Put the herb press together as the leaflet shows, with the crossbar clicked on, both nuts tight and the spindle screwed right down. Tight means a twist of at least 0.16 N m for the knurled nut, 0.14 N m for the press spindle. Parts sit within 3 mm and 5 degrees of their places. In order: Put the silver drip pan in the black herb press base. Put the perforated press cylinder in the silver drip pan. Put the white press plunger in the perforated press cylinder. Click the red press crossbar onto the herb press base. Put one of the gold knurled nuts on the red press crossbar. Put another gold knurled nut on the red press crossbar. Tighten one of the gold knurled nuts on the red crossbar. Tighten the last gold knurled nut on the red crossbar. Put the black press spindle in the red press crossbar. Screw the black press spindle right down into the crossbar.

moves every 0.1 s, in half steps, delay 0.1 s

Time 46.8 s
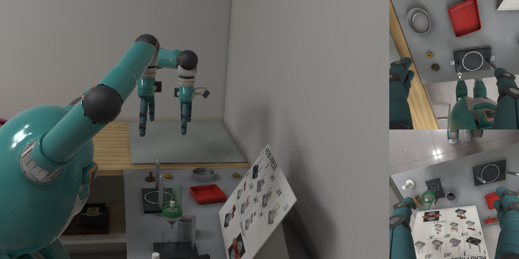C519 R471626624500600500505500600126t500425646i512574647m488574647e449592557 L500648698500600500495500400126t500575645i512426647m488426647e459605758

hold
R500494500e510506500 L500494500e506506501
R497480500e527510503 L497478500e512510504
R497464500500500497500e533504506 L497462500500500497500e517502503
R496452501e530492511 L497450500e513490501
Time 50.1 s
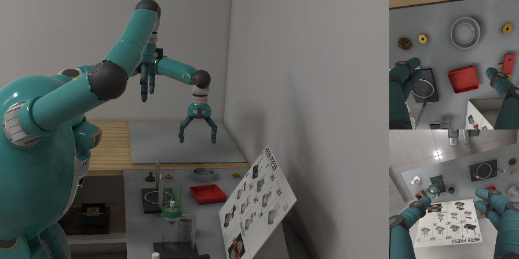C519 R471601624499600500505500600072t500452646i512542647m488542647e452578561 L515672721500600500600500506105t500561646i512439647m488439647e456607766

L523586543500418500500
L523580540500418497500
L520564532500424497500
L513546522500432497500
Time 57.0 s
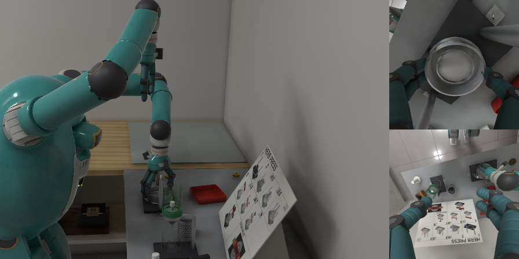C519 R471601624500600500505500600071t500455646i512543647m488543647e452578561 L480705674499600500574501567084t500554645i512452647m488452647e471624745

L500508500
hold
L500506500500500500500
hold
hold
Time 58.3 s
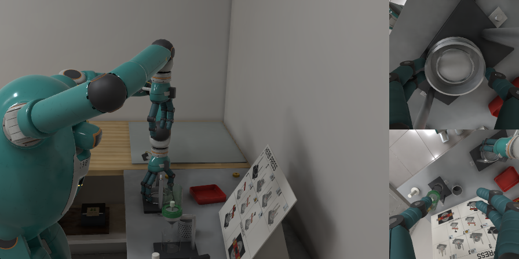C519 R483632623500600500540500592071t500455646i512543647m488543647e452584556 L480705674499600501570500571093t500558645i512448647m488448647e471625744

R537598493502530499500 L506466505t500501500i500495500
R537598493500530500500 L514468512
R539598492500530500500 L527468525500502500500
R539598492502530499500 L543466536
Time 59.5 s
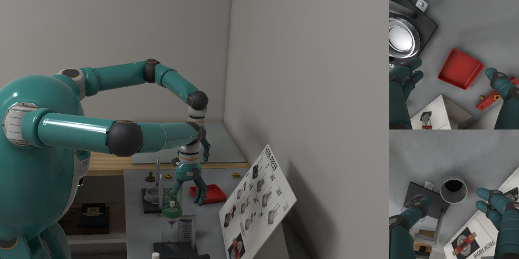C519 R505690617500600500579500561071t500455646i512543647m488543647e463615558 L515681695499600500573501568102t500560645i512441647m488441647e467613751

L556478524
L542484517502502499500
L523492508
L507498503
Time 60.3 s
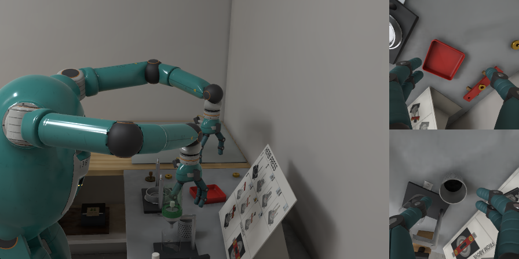C519 R505690617501600500580499560071t500455646i512543647m488543647e463615558 L525677699500600500574500567101t500560645i512442647m488441647e469612748

R498544497500512500500 Li500512500m500512500
R499540498500506500500 Lt500494500i500512500m500512500
R500538500 Li500512500m500512500
R500534500 Lt500498500i500512500m500512500
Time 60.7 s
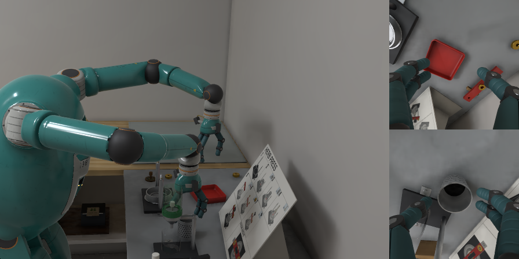C519 R505699616500600500584500554071t500455646i512543647m488543647e463619558 L525677699500600500574500567073t500546645i512456647m488456647e469612748

R500520500 Lt500495500i500512500m500511500
Lt500492500i500505500m500505500
Lt500488500i500505500m500505500
Lt500498500i500502500m500502500
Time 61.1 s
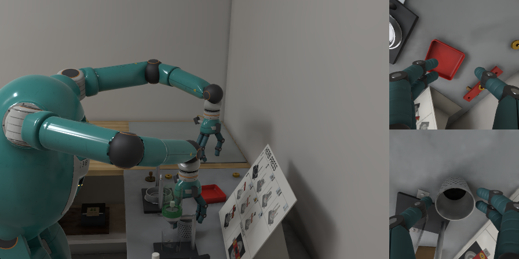C519 R505703616500600500584500554071t500455646i512543647m488543647e463622558 L525677699500600500574500567054t500538645i512467647m488467647e469612748

Lt500493499i500509499m500508499
Lt500498500i500501500m500501500
Lt500491499i500505499m500505499
Rt500504500i500496500m500496500 Lt500497500i500497500m500498500
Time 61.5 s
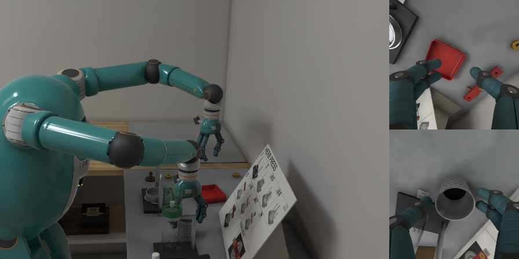C519 R505703616500600500584500554071t500455646i512543647m488543647e463622558 L525677699500600500574500567045t500534645i512472646m488471646e469612748

Rt500512500i500488500m500488500
Ri500488500m500488500 Lt500501501
Rt500501500i500499500m500499500
Rt500506498i500496499m500496499
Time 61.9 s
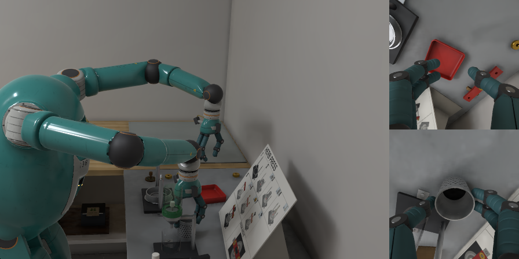C519 R505703616500600500584500554055t500463646i512535647m488535647e463622558 L525677699500600500574500567045t500531646i512470646m488470646e469612748

Rt500512497i500492498m500491498
R500498500t500518496i500486498m500486498
R501486502i500487498
R500472507t500517497i500486498m500486498
R499466523t500517496e505476511
R496464542
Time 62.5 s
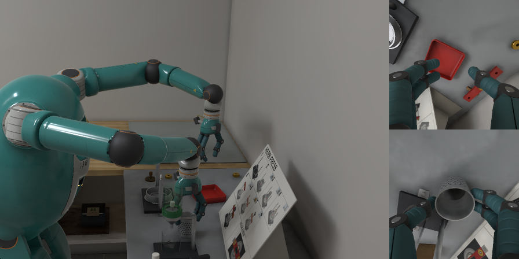C519 R505699617501600500584500554050t500466645i512533646m488534647e464619559 L525677699500600500574500567045t500531646i512470646m488470646e469612748

R493456563502500499500
R492450579
R491450585
R492448589
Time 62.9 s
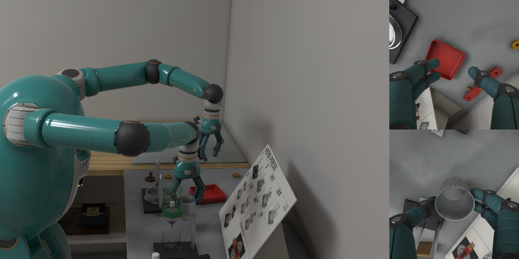C519 R504690630501600501584499554050t500466645i512533646m488533647e467616566 L525677699500600500574500567045t500531646i512470646m488470646e469612748

R490450590502500499500e515472570
R487452592e512472572
R484456592e509478575
R476464591e506484574
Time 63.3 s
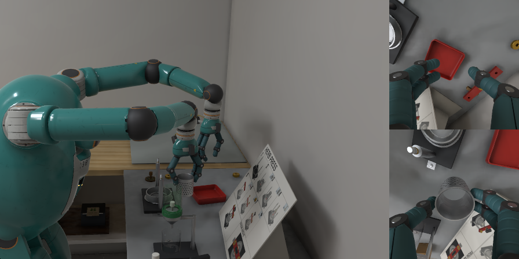C519 R502678652502600501584498554050t500466645i512533646m488533647e471610586 L525677699500600500574500567045t500531646i512470646m488470646e469613748

R466478583502500499500e502488565
R453498572e501496553
R440522554500500497500
R431544537
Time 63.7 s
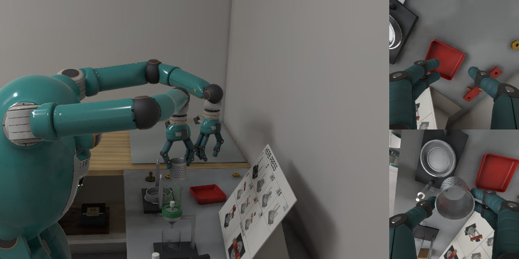C519 R495675668502600502584497554050t500466645i512533646m488533647e471608597 L525677699500600500574500567045t500531646i512470646m488470646e469612748

R436552521502500499500
R448556510
R471552504
R490544502
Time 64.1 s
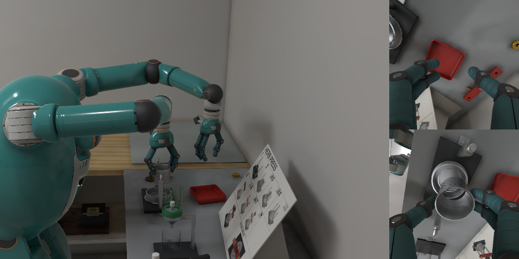C519 R480687674503600502584496554050t500466645i512533646m488533647e472614601 L525677699500600500574500567045t500531646i512470646m488470646e469613748

R498524501502500499500
R500506500
hold
hold
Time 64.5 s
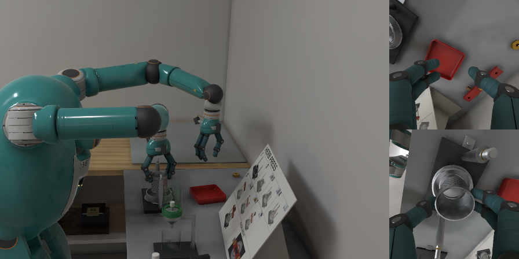C519 R480692674504600502584495553050t500466645i512533646m488533647e472616601 L525677699500600500574500567045t500531646i512470646m488470646e469613748

R500508500500498503500
R500514500496500505500
R499514498
R502512499497500502500
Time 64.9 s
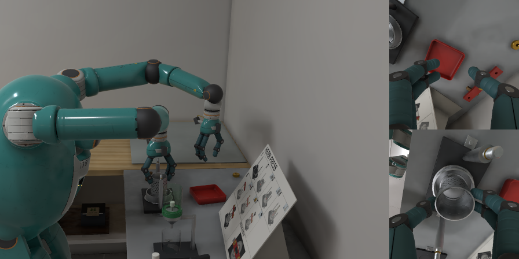C519 R480694674502600501584498553050t500466645i512533646m488533647e472618602 L525677699500600500574500567045t500531646i512470646m488470646e469613748

R500512500e499502506
R500512500e500500503
R500508500
R500506500
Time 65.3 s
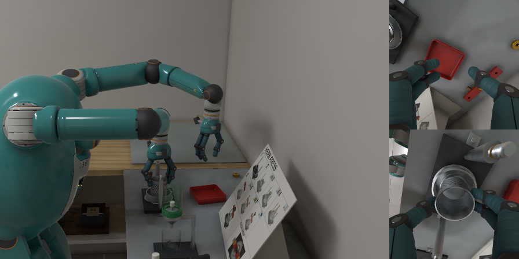C519 R480696674501600500584499554050t500466645i512533646m488533647e472619602 L525677699500600500574500567045t500531646i512470646m488470646e469613748

R500506500
R500508500
R500510500
R500512500
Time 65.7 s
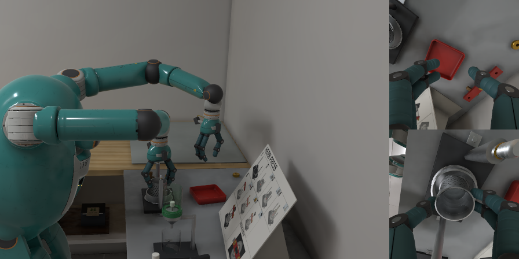C519 R480698674501600500584499554050t500466645i512533646m488533647e472620603 L525677699500600500574500567045t500531646i512470646m488470646e469613748

hold
hold
hold
R500504497500502500500t500508499i500493499m500493499
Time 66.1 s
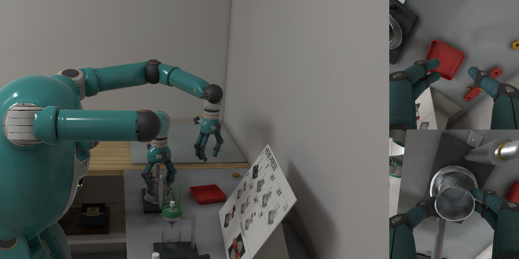C519 R480699674501600500584499554050t500466645i512533646m488533646e472620603 L525677699500600500574500567045t500531646i512470646m488470646e469613748

R500502497500504500500t500499500i500499500m500499500
R500502500500506500500t500498500i500502500m500502500
R500502500500506500500t500498500i500503500m500503500
R500498500500504500500t500497500i500504500m500504500
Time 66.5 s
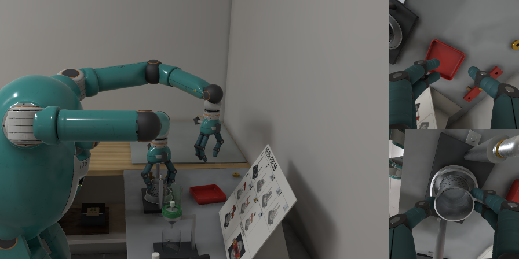C519 R480699674501600500586499551055t500463645i512535646m488535647e472620603 L525677699500600500574500567045t500531646i512470646m488470646e469613748

R500492500t500493500i500507500m500507500
R500478500500502500500t500494500
R500464497
R501454494
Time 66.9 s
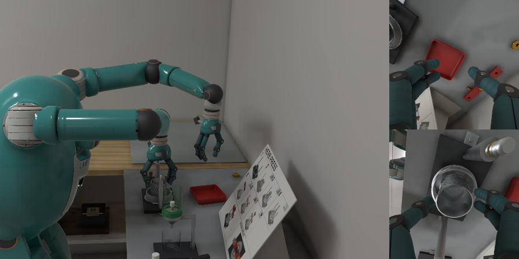C519 R480694674501600500587499549067t500457645i512541646m488541647e472618602 L525677699500600500574500567045t500531646i512470646m488470646e469613748

R499448488
R499440467i500501500e497458465
R497434443e496452442
R495438423500498500500e492458423
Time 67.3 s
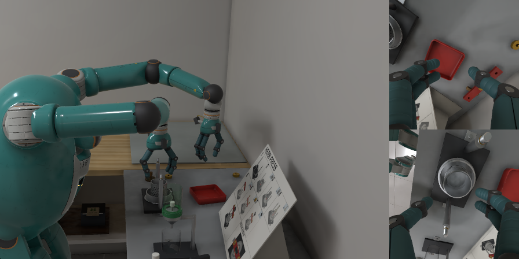C519 R480681667501600500587499549068t500457645i512542646m488542647e472609594 L525677699500600500574500567045t500531646i512470646m488470646e469612748

R493446410e487466412
R489450405498498501500e480468406
R485458403e472472405
R481466401e465478405
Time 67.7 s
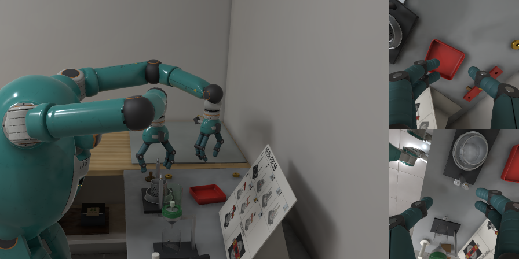C519 R477671649501600500586499550068t500457645i512542646m488542647e469603578 L525677699500600500574500567045t500531646i512470646m488470646e469613748

R478468400e456480404
R475476398500498503500e450486405
R475480398e441488407
R475484398e433490408
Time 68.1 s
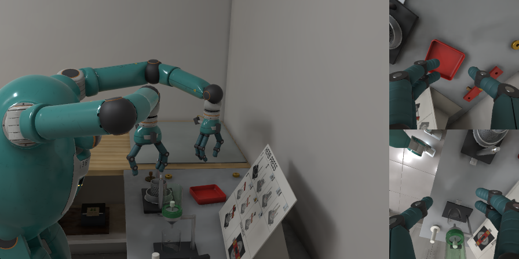C519 R471664624500600501586499551068t500457645i512542646m488542647e455598551 L525677699500600500574500567045t500531646i512470646m488470646e469613748

R476488397
R478494396498498501500
R482496395
R488504393
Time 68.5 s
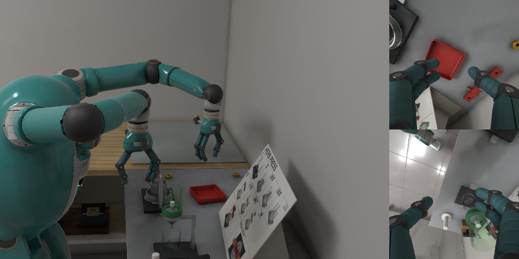C519 R466662603500600501585499552068t500457645i512542646m488542647e442598536 L525677699500600500574500567045t500531646i512470646m488470646e469613748

R497512395
R511524397
R526532401497498500500
R540540411
